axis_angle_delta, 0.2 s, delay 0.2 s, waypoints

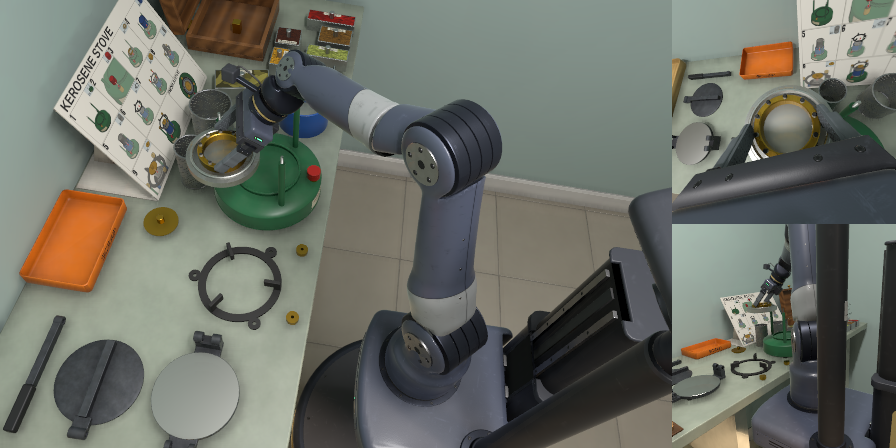R 499 -285 258, 63 14 -76, 23 -97 1, 91. Base. Camera 276 355 1035, -1 -54 -84, -99 -12 9

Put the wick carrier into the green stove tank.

position: -4.9 -7.7 3.0; rotation: 0.04 -0.03 -1.00 5.7; gripper: 8.4
base: 0.0 0.0 0.0
